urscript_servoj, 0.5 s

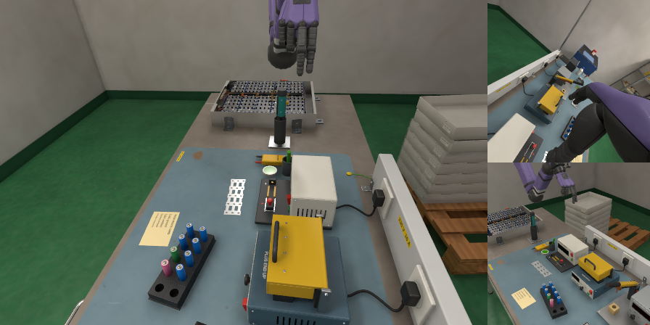R joints -8 25 127 -11 -115 16, 486 81 457, 0 0 -100, 100 0 0, 93, tips 15 -10 122, 24 103 119, 6 105 123, -9 32 79, -18 32 71. Torso joints 471. Base. Camera 1115 56 643, -79 -15 -59, -15 99 -5
servoj([-0.1364, 0.4315, 2.2153, -0.1932, -2.0106, 0.2838])
rq_move(0)
set_thumb([0.015, -0.010, 0.122])
set_index([0.024, 0.103, 0.119])
set_middle([0.006, 0.105, 0.123])
set_ring([-0.009, 0.032, 0.079])
set_little([-0.018, 0.032, 0.071])
set_torso([0.471])
set_base([0.000, 0.000, 0.0000])

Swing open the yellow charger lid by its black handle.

servoj([-0.1387, 0.4316, 2.2150, -0.1922, -2.0101, 0.2857])
set_middle([0.005, 0.105, 0.123])
set_ring([-0.009, 0.031, 0.079])
set_base([0.000, -0.093, 0.0000])
